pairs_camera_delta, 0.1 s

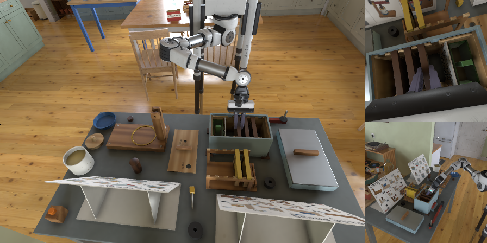R 262 22 923, 2 94 35, -99 -4 14, 16. Base. Camera 848, -8 -67 -74

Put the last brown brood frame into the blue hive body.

rotation rx=+0.1 ry=+0.0 rz=+0.0 grip=+15 | base forward=+0 left=+0 turn_left=+0.0
